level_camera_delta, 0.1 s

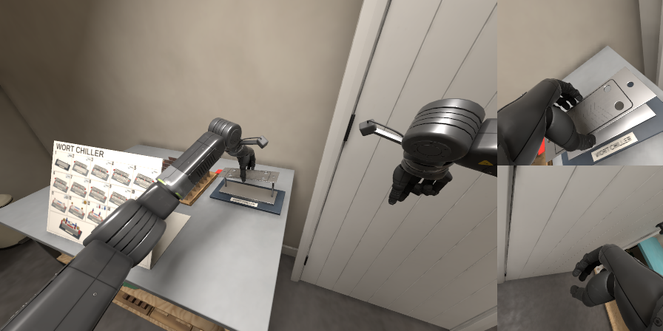R 363 283 307, 0 100 0, 84 0 55, 14, tips 15 33 125, 24 62 125, 7 61 125, -10 41 66, -22 40 59. L -5 357 523, 5 100 -2, -34 0 -94, 65, tips 15 -7 124, 21 -87 126, 4 -87 125, -13 -84 122, -28 -83 109. Base. Head 1 18. Camera 475, 0 53 85, 100 0 0

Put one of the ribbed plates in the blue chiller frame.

R500500500500500500501t500500500i501500500m500500500r500500499l500500500 L501506500503500506485t500480498i500510500m500507500r500501500 B500500500
